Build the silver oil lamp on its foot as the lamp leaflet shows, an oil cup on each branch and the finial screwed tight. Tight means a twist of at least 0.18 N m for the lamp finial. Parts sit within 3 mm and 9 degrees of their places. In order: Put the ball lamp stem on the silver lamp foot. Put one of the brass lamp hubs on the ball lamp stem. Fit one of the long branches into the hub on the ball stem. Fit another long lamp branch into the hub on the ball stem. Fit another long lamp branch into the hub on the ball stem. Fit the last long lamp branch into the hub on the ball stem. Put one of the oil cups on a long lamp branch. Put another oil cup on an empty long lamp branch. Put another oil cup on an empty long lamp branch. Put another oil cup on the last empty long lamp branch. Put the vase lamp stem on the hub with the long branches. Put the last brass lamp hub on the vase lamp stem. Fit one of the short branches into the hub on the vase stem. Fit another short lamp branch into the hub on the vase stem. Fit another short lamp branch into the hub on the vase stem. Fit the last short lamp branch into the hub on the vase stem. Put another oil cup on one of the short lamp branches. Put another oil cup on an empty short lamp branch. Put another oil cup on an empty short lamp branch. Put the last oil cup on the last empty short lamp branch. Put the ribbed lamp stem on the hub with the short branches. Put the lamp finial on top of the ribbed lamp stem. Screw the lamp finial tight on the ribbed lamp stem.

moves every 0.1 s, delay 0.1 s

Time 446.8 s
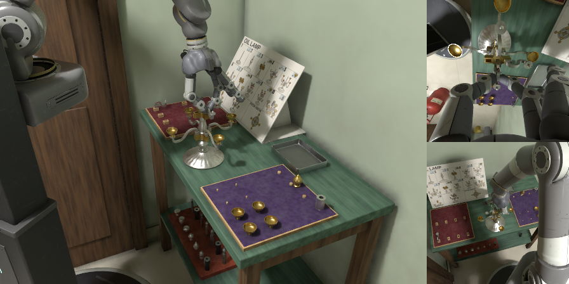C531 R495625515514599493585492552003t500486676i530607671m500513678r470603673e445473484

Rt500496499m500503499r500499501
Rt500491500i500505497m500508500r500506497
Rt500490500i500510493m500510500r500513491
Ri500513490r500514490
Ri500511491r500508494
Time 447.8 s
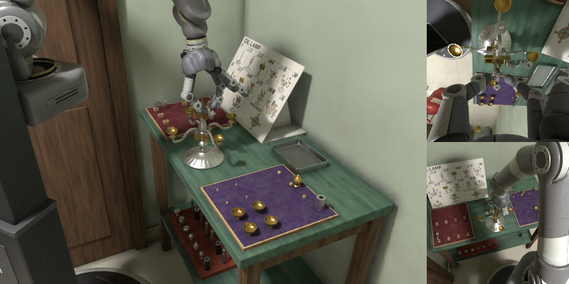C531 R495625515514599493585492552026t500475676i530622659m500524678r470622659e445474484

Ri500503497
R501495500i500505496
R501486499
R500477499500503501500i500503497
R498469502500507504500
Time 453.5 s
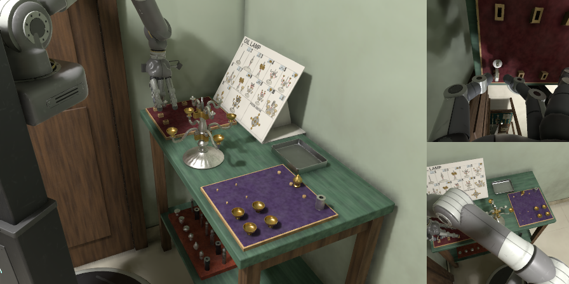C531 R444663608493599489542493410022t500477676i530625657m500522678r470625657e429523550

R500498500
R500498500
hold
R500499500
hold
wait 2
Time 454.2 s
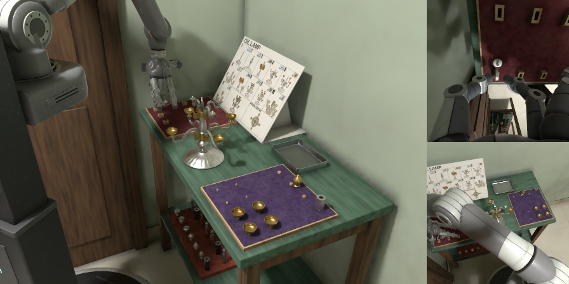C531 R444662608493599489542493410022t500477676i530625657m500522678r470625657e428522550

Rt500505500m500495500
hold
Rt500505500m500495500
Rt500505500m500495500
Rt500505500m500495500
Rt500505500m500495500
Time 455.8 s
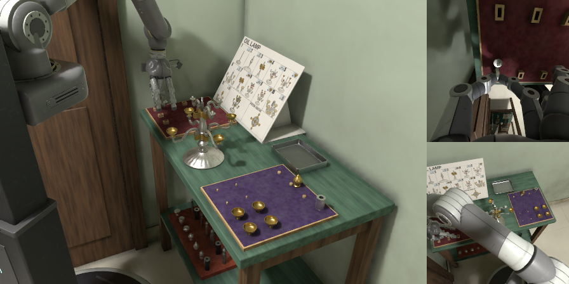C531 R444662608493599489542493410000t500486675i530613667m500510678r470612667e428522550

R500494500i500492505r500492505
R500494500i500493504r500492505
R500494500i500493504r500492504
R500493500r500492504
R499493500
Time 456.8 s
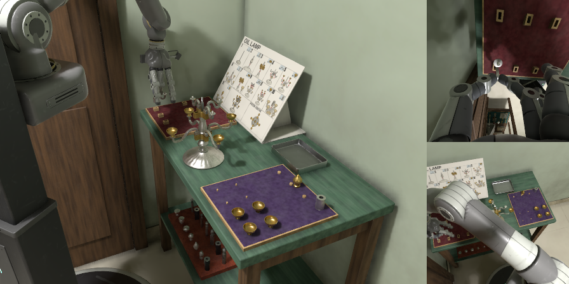C531 R445650606492599493549498413000t500486675i530597675m500510678r470595676e429510544

R503479486501487501500
R503485484500486501500
R504487485500485501500e508487487
R505488486499484500500e507489488
R505487486499485500500
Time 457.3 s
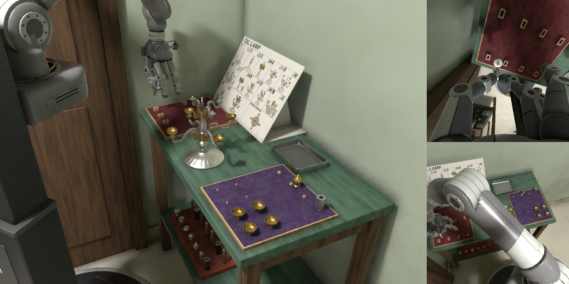C531 R446641599493600493569500428000t500486675i530595676m500510678r470595676e432502538

R503487486499485500500
R503486485500485500500
R503486483500485500500
R503487483499485500500
R503487485499485500500
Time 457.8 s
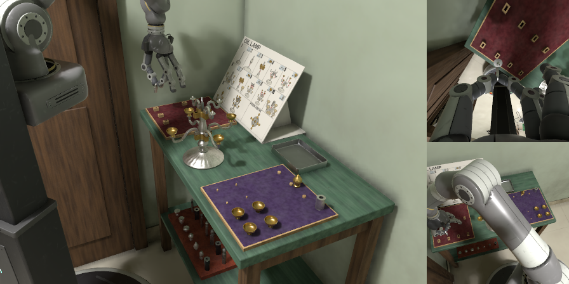C531 R448634590496600491587499451000t500486675i530595676m500510678r470595676e433494531

R503486486499485501500
R504487486499486500500
R505488487500488500500
R503491491500491500500
R502494494500494500500
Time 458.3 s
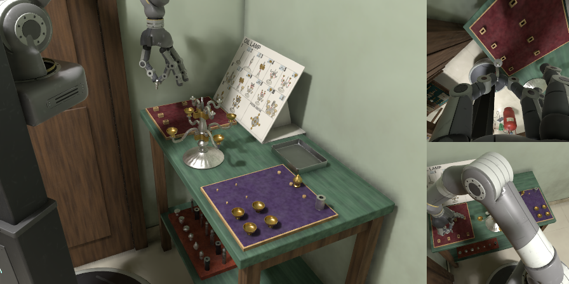C531 R450627583499599490597499476000t500486675i530595676m500510678r470595676e434487524

R501497497499496500500
hold
hold
R501498497500497500500
R502496493500492500500
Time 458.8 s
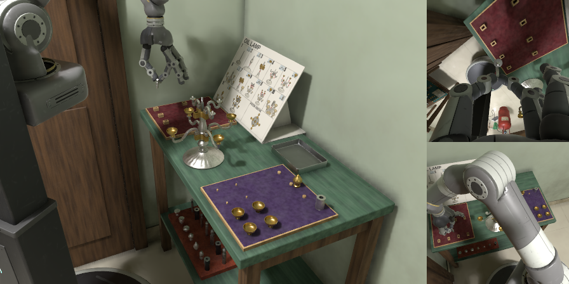C531 R451626582499599489598499481000t500486675i530595676m500510678r470595676e434486522

R503494488500488500500
R505493485500485501500
R505493484500483501500
R505492483500483500500e504491484
R505492483500483500500
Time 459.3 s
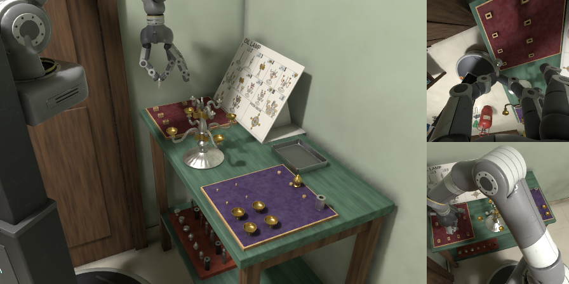C531 R453623574502599490600499508000t500486675i530595676m500510678r470595676e434482517

R505491484500483500500
R504492484499483500500
R504492484499484500500
R505492484500484501500
R506491484500483500500
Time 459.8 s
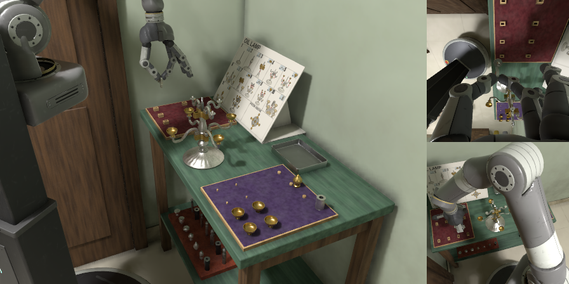C531 R455618565505599491592499540000t500486675i530595676m500510678r470595676e435477508

R505492484500483500500
R504492485500483500500
R504492484499484500500
R504492482499484500500
R504492482500483501500
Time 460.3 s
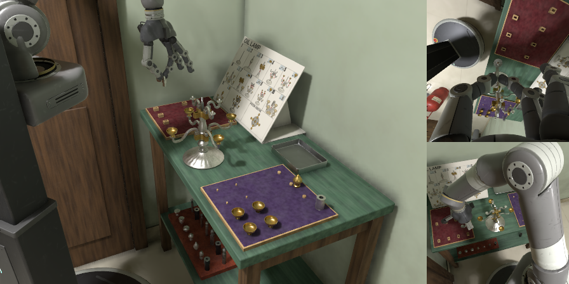C531 R458613555508599493572499570000t500486675i530595676m500510678r470595676e433471498

R504493483500483501500
R506495483499483500500
R507497482499484500500
R508498482500484500500
R508498482500483500500e501496483
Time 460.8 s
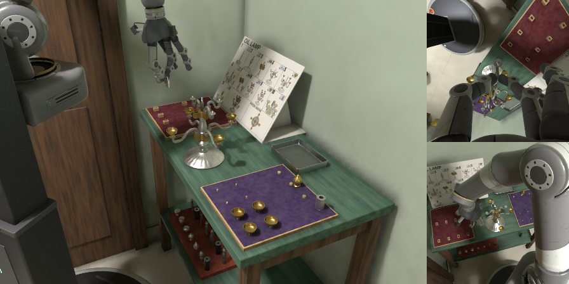C531 R461611546509599495548500588000t500486675i530595676m500510678r470595676e432467491

R508497483500483500500
R509497483500484500500
R508498483500484500500
R508498483500483500500
R508499482500483500500
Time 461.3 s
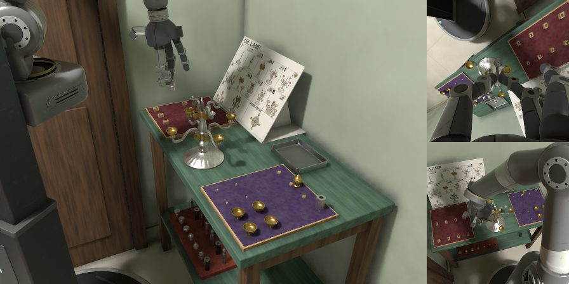C531 R465610536510599499517499598000t500486675i530595676m500510678r470595676e431465482

R508499482500483500500
R508498482500484500500
R509497483500484500500
R510498484500483501500
R511501484501483501500
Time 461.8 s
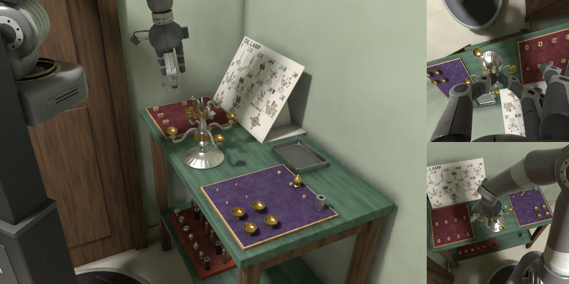C531 R471609526510599503481499598000t500486675i530595676m500510678r470595676e430463473

R515505485502484502500
R519507485503484504500
R521508486504484505500e529514471
R521509487504486504500
R517514491502491502500
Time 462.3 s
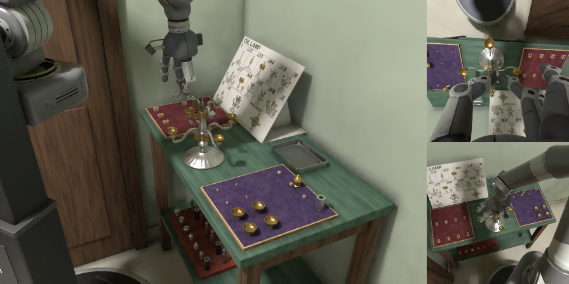C531 R480612518502599510455492589000t500486675i530595676m500510678r470595676e439467463

R513518496501496501500
R507517500
R504511500
R501505500
hold
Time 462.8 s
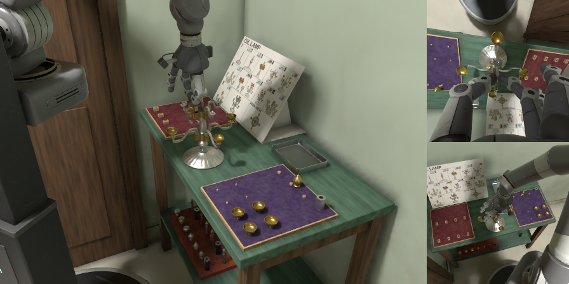C531 R485620517499599512450489586000t500486675i530595676m500510678r470595676e450474459

hold
hold
R500500499
R501501500499499499500
R501501500
R501501500
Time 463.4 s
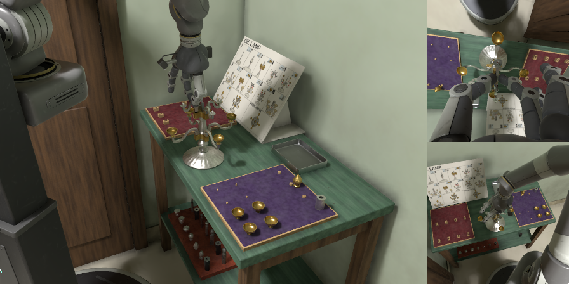C531 R485620517500599511449490586000t500486675i530595676m500510678r470595676e450474460

hold
hold
hold
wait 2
R499500501
hold
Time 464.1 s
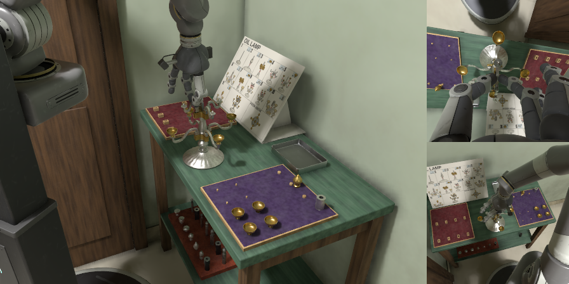C531 R485621517500599511449491586000t500486675i530595676m500510678r470595676e450474460

hold
R500500499
R500501499
R500502500
hold
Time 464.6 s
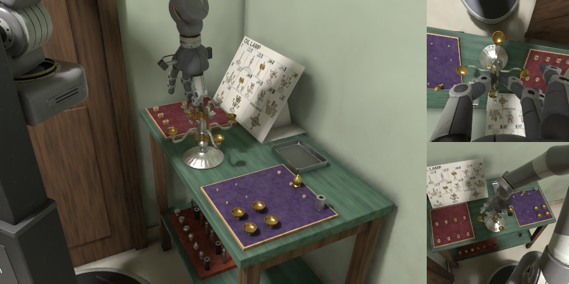C531 R485621517500599511449491586000t500486675i530595676m500510678r470595676e450474460

R499501500
hold
hold
R500501500
hold
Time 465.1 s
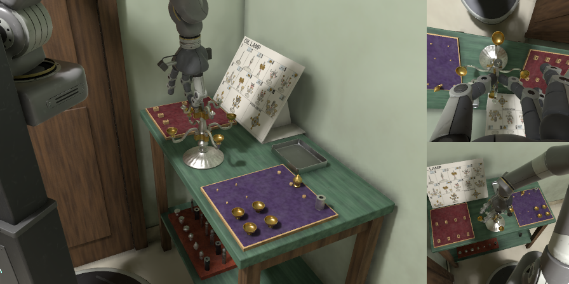C531 R485622517501599511449491586000t500486675i530595676m500510678r470595676e451475461

hold
hold
hold
hold
R500501500
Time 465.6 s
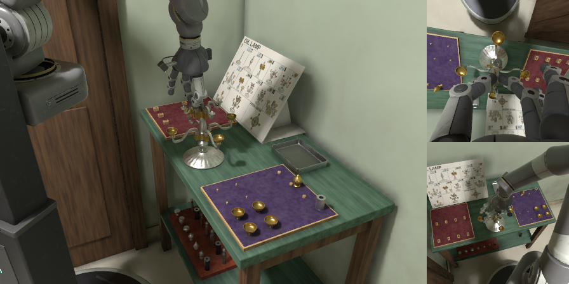C531 R485622517501599511449491586000t500486675i530595676m500510678r470595676e451475461

R500502500
hold
R500501500
R500501499
R500502499
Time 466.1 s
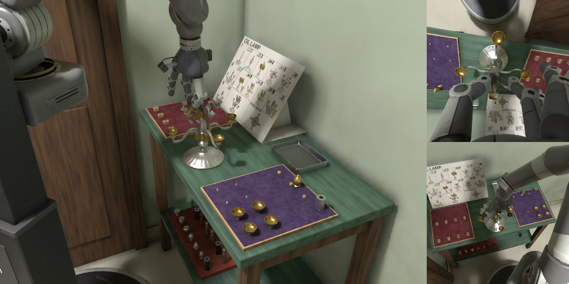C531 R485623517500599511449491586000t500486675i530595676m500510678r470595676e451475461

R500502500
R499502501
hold
R500502500
R500502500
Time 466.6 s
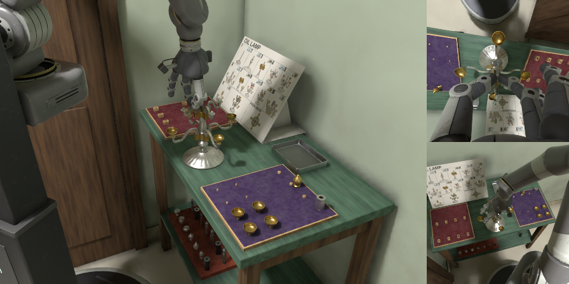C531 R485624517501599511449491586000t500486675i530595676m500510678r470595676e452476461

hold
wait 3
R500500500
R500501500
hold
R501501500
